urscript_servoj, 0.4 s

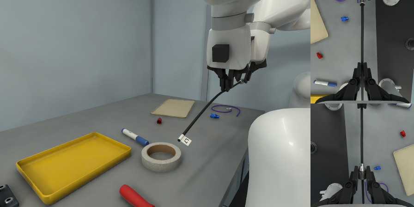R joints 7 -58 24 148 40 77 -74, 242 -81 1050, 7 37 -92, 100 1 9, 18. L joints 50 -52 -4 151 9 64 -45, 240 90 1045, 5 -36 -93, -100 -2 -5, 5. Camera 69 588 1115, 64 -72 -26, -75 -66 0
servoj([0.1219, -1.0112, 0.4267, 2.5746, 0.7009, 1.3408, -1.2986]) # right
rq_move(203) # right
servoj([0.8813, -0.9105, -0.0760, 2.6318, 0.1619, 1.1134, -0.7870]) # left
rq_move(240) # left

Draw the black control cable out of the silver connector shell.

servoj([0.1191, -1.0022, 0.4172, 2.5527, 0.6899, 1.3553, -1.2931]) # right
rq_move(254) # right
servoj([0.8122, -1.0840, -0.1763, 2.6646, 0.0891, 1.2751, -0.8697]) # left
rq_move(254) # left
